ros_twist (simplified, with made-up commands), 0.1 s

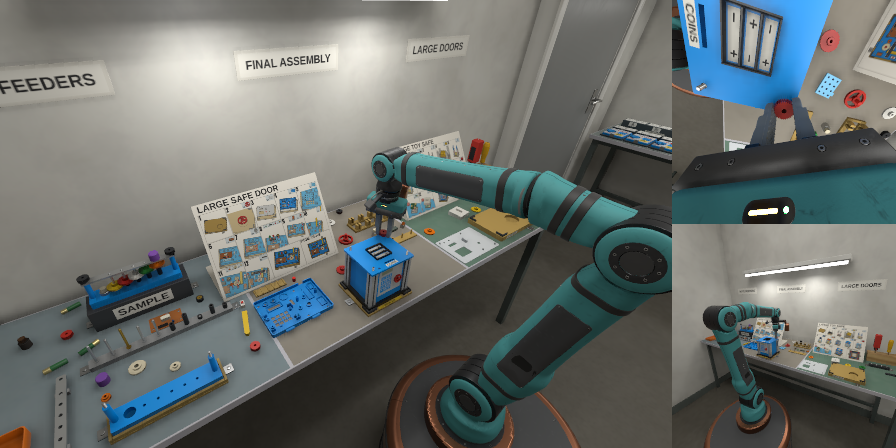R 473 -52 170, 0 0 -100, 97 25 0, 24. Base. Camera 13 672 771, 56 -61 -56, -73 -68 1

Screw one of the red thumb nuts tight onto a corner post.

twist: {linear: {x: -0.009, y: 0.002, z: -0.001}, angular: {x: 0.00, y: 0.00, z: -2.05}}
gripper: {position: 0.000}
cmd_vel: {linear: {x: 0.000, y: 0.000}, angular: {z: 0.00}}
